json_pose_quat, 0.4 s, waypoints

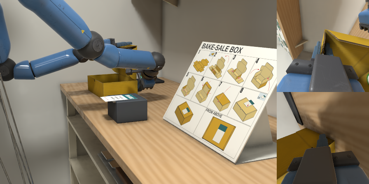R 663 48 893, 8 76 -64, -7 -64 -77, 0. L 641 95 1084, 99 -11 11, 11 -1 -99, 18. Base. Camera -134 -1301 1196, 50 84 -20, 86 -51 -1
{"right": {"position": [0.663, 0.048, 0.893], "rotation": [0.423, -0.905, 0.050, -0.023], "gripper": 0.000}, "left": {"position": [0.641, 0.095, 1.084], "rotation": [0.496, -0.447, 0.497, -0.555], "gripper": 0.018}, "base": [0.000, 0.000, 0.000]}

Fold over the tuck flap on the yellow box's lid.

{"right": {"position": [0.664, 0.048, 0.893], "rotation": [0.423, -0.905, 0.046, -0.021]}, "left": {"position": [0.604, 0.099, 1.095], "rotation": [0.461, -0.483, 0.534, -0.518], "gripper": 0.030}}
